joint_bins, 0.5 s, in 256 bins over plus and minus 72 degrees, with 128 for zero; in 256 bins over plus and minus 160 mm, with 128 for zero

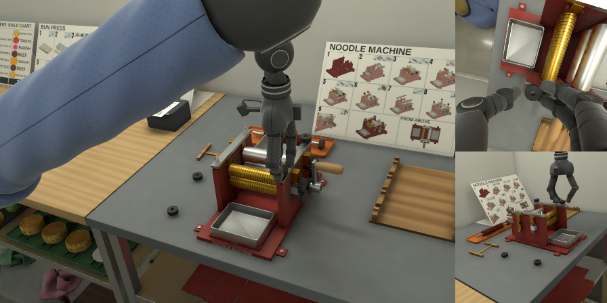R joints 33 125 -47 117 -69 21 120, 337 -788 188, 0 0 -100, 93 -38 0, 32, tips 0 -28 176, 15 26 178, -15 27 178. Torso joints 661. Base. Camera -506 -666 760, 85 -1 -52, -7 -99 -11

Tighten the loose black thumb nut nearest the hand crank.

122 132 128 129 136 130 36 55 128 128 128 128 128 128 128 128 128 128 128 128 128
